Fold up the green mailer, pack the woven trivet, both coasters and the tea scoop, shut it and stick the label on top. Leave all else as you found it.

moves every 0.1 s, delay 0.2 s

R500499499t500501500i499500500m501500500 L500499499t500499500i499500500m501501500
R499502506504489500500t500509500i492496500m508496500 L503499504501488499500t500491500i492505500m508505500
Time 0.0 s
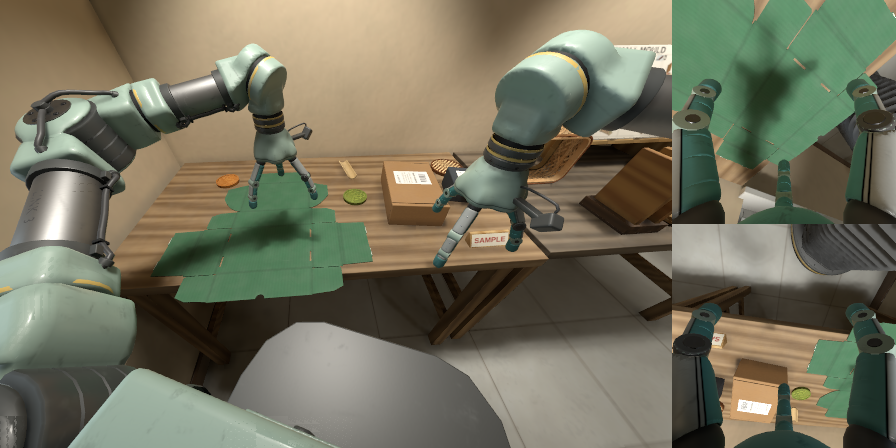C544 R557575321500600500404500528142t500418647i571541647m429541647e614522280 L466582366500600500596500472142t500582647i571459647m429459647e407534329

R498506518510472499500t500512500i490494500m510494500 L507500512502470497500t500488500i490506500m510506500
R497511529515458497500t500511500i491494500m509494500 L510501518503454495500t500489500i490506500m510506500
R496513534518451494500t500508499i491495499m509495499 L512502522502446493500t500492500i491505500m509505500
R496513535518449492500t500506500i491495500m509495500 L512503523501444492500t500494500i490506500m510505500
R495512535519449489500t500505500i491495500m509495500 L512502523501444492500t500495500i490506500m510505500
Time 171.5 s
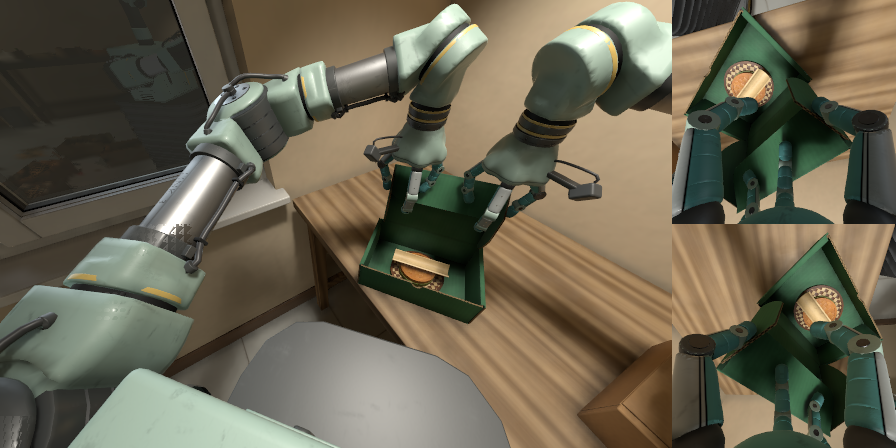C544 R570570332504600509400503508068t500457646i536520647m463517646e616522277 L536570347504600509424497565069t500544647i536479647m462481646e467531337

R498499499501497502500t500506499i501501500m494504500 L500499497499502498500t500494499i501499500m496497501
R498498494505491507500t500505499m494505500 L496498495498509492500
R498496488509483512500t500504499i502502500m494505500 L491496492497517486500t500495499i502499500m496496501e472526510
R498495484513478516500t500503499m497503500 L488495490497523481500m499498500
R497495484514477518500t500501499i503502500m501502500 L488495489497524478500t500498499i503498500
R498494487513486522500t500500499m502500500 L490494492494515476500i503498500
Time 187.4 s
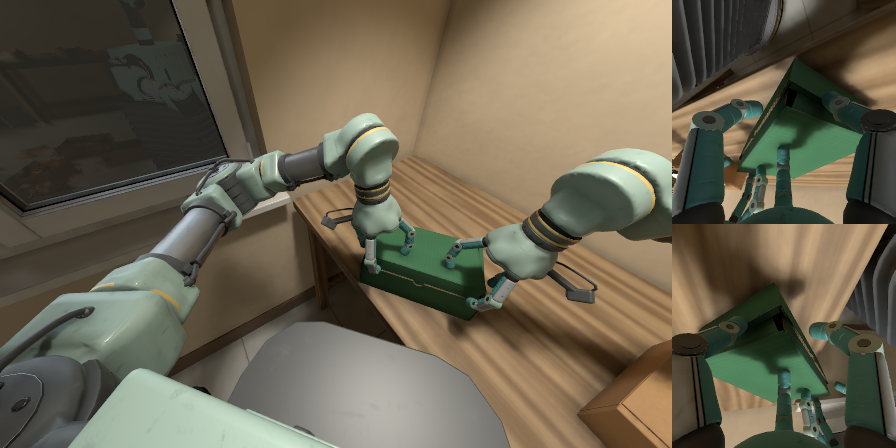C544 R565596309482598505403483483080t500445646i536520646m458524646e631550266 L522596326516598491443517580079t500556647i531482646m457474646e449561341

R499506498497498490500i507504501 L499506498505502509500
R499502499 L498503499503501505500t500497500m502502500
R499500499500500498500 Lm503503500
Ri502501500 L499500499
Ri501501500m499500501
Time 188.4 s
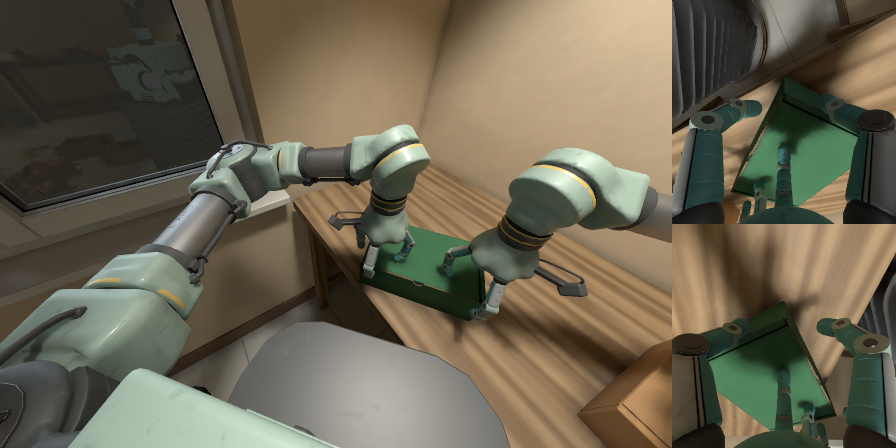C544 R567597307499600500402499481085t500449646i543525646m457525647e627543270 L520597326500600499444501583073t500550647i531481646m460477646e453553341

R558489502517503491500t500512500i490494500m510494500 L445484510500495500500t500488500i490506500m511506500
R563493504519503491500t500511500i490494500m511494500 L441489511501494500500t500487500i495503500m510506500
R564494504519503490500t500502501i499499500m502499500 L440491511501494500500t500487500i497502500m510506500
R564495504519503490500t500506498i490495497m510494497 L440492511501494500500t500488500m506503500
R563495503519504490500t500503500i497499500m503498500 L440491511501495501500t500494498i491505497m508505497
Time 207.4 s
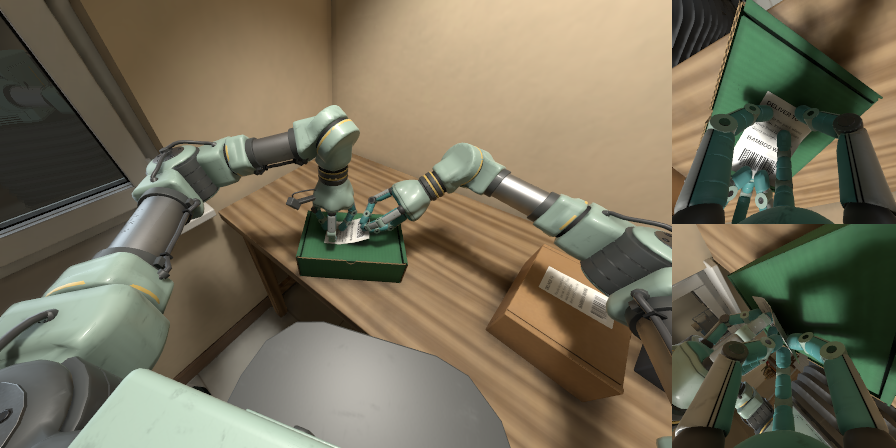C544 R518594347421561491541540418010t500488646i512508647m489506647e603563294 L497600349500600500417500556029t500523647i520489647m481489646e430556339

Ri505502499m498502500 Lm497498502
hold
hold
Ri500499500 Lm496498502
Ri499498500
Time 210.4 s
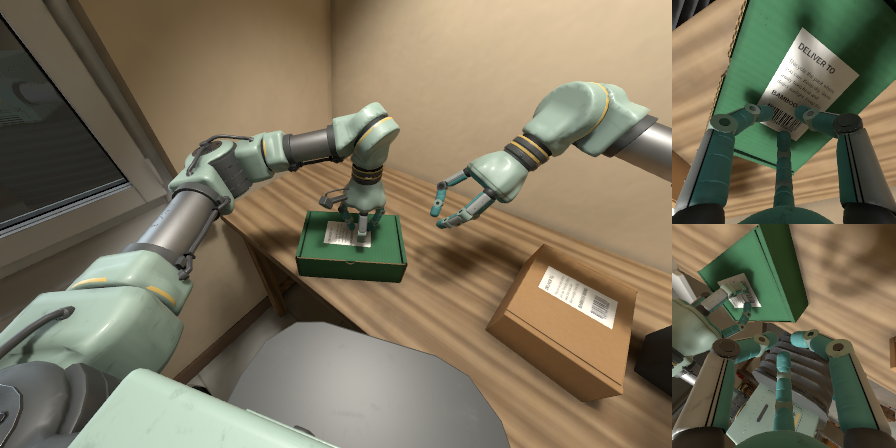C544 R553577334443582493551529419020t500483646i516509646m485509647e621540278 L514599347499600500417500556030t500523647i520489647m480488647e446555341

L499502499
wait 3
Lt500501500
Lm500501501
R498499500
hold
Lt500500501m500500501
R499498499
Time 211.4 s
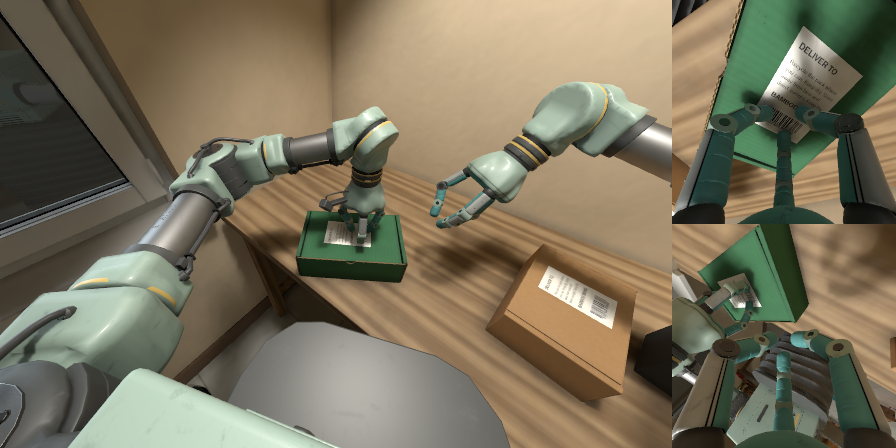C544 R553577335443582493551529419020t500483646i516509646m485509647e621540278 L514600347500600500417500556030t500523646i520489647m481489646e445555341

hold
Rt500498500i501501500m499501500
R499498497t500493500i505503500m494503500 L494492499
R499497494t500496500i503502500m497502500 L487477498t500501500
R498495491t500492500i507504500m493504500 L473468497t500509500i508496500m492495500
R498493489t500494500 L460470494t500515500i513493500m487492500
R498493489t500492500i508505500m492505500 L449478493e454492494
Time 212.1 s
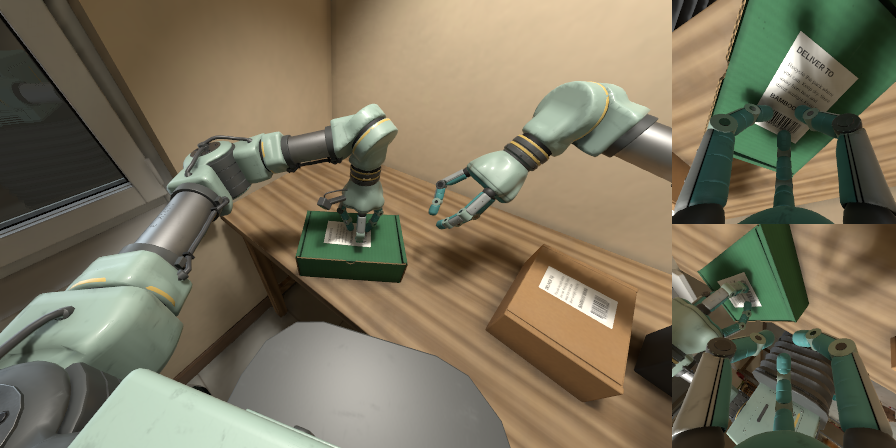C544 R553576333443582493551529419028t500478646i519511646m481511647e621540277 L511596347500600500417500556030t500523647i520488647m480489647e442551340

R498494490t500488500i511506500m489506500 L444484492
R498496492 L443485493i503498500
L444486493m499500499
Ri503502500m497502500 L444485493
L444486492
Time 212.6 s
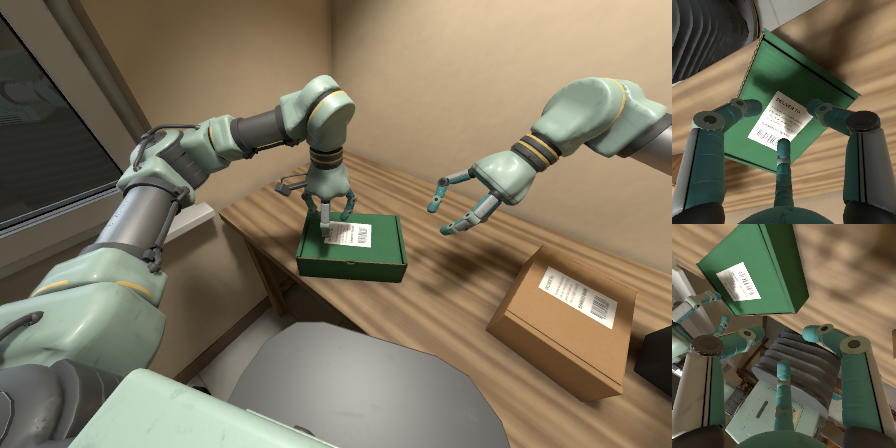C544 R553575330443582493551529419056t500463646i531518647m469518647e623539275 L490587345500600500417500556059t500538647i532482647m468481647e420548336

L444486492
L444486493
L456488494
L474492496
hold
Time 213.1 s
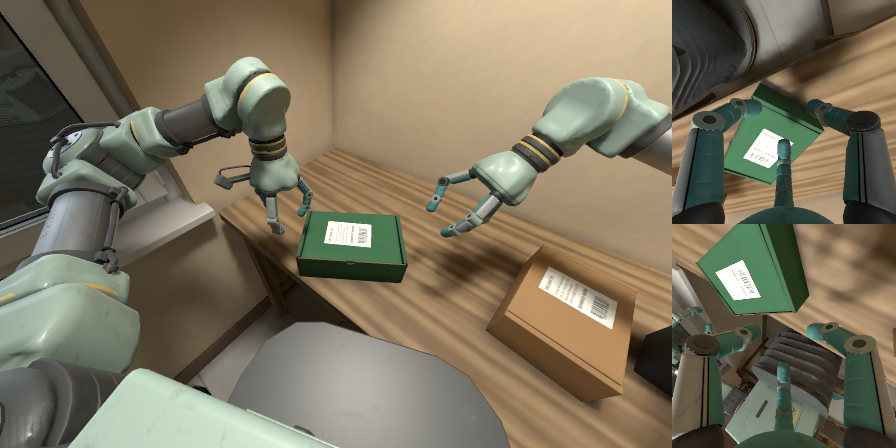C544 R553574330443582493551529419060t500462646i533519647m467519647e623539275 L466582342500600500417500556059t500538647i532481647m468481646e399544326

R501499499
L501499499
hold
hold
R500498498
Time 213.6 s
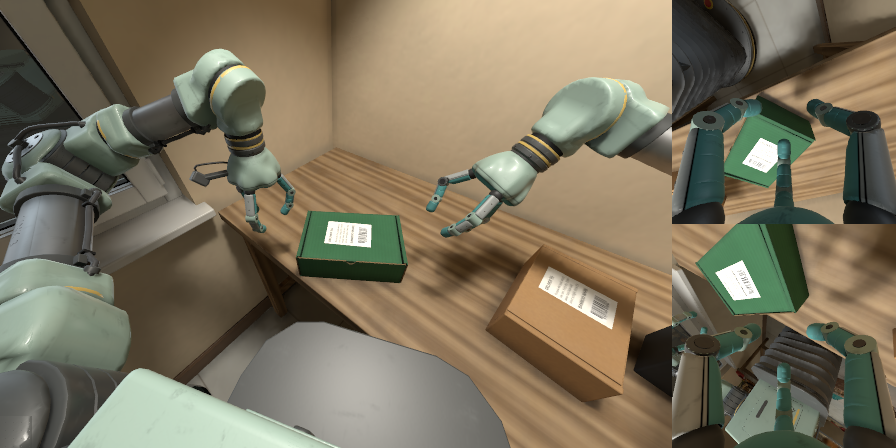C544 R553575330443582493551528419060t500462646i533519647m467519647e623539275 L461581341500600500417500556059t500538647i532481647m468481646e397543325

hold
R501498498
hold
L500499498
hold
hold
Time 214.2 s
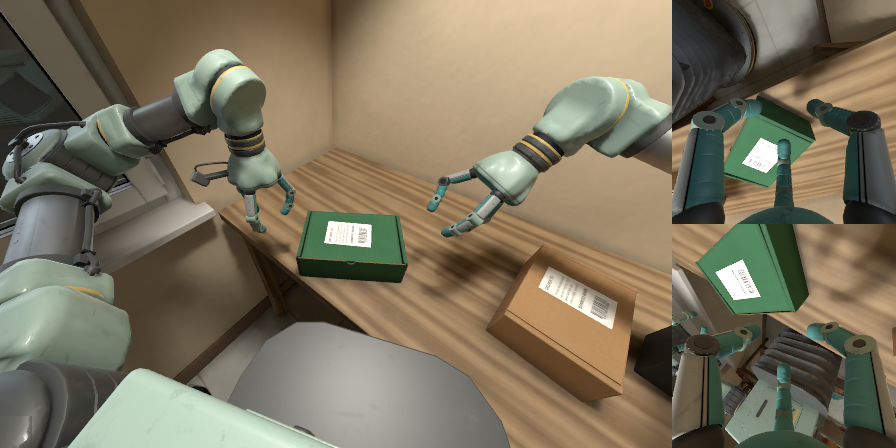C544 R553574329443582493551528419060t500462646i533519647m467519647e623539275 L461581341500600500417500556059t500538647i532481647m468481646e397544325

hold
hold
hold
hold
hold
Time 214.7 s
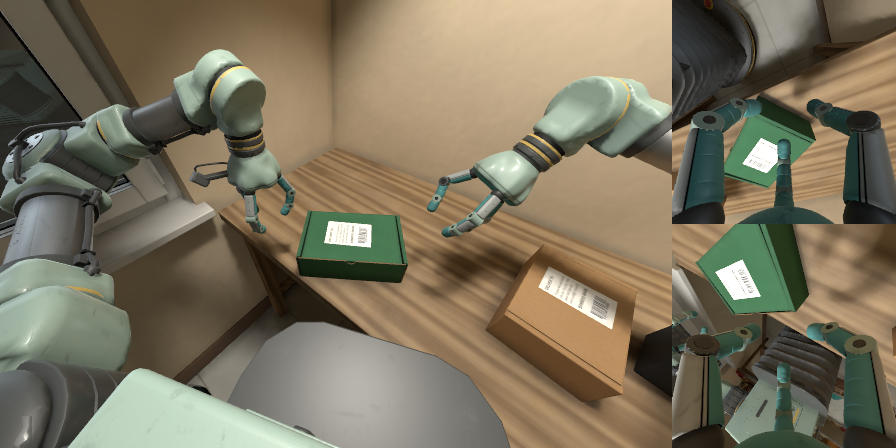C544 R553574329443582493551529419060t500462646i533519647m467519647e624539275 L461581341500600500417500556059t500538647i532481647m468481646e397544325

hold
hold
hold
hold
hold
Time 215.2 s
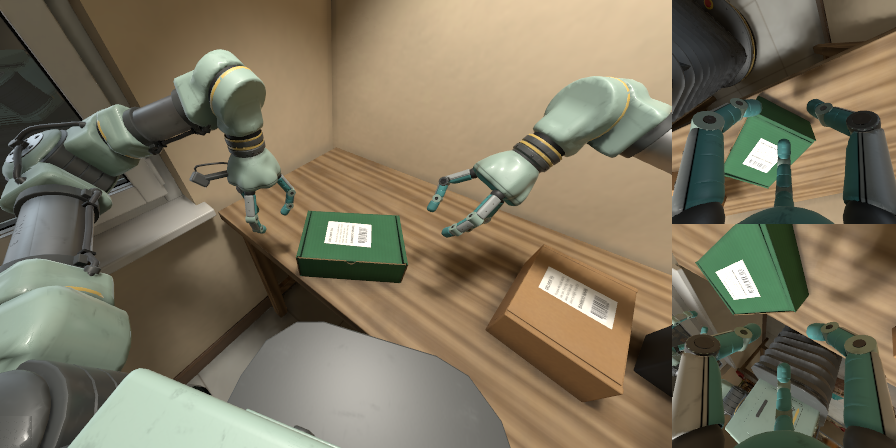C544 R553574329443582493551529419060t500462646i533519647m467519647e624539275 L461581341500600500417500556059t500538647i532481647m468481646e397544325

done
